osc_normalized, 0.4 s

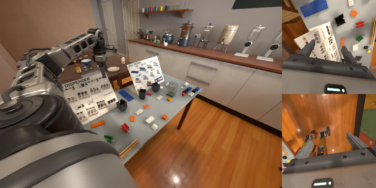R 269 -261 260, 0 0 -100, 0 -100 0, 110. L 338 628 312, 0 1 -100, -56 -83 0, 86. Base. Head 45 38. Camera 101 61 580, 56 56 -61, 71 -71 0

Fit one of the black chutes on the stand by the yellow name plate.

[0.005, 0.003, -0.001, 0.000, 0.000, 0.000, -1.00, -0.005, 0.004, 0.001, 0.000, 0.000, 0.000, -0.57, 0.000, 0.000, -0.120, 0.000, 0.000]
